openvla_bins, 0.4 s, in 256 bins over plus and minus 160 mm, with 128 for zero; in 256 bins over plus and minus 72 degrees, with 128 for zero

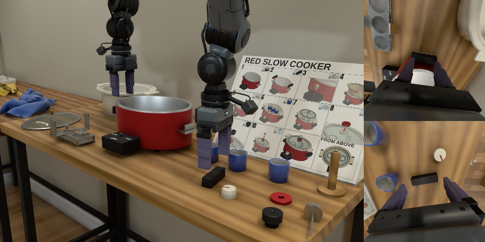R 77 83 852, 0 97 26, -50 23 -83, 94. L -199 -100 1225, 0 96 27, 68 -20 71, 50. Base. Camera 369, 0 -96 -26

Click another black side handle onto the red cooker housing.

128 131 129 128 128 128 255 128 128 128 128 128 128 134 128 128 128
